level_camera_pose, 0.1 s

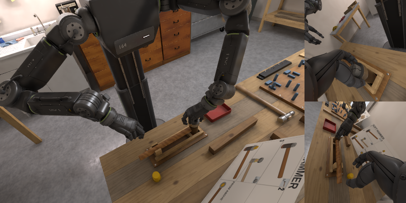R -145 487 330, 1 100 0, 98 0 -19, 44, tips 13 11 104, 20 67 105, 5 67 105, -8 34 55, -18 33 50. L 102 585 442, -1 100 -1, 100 1 6, 53, tips 13 -6 105, 19 -72 105, 5 -72 106, -8 -34 55, -18 -33 50. Base. Camera 688, -10 70 71, 99 15 0
R464622332501600500598500481044t500500500i500500500m500500500r500500500l500500500 L525646360499600499600501506053t500500500i500500500m500500500r500500500l500500500 B500500500

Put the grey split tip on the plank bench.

Ri500499500 L526647361500600500587500450052t500499500
